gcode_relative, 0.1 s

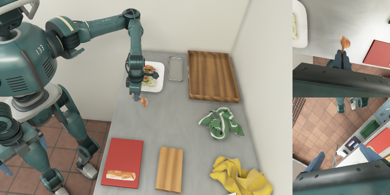R 369 -194 243, 0 0 -100, 0 100 0, 110. L 375 313 123, 1 -1 -100, 57 -82 1, 4. Base. Camera 867 -230 902, -43 54 -73, 76 64 3

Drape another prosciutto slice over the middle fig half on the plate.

T2 G91 G1 X-9.6 Y21.8 Z0.6 A0.0 B0.0 C0.0 S2.1
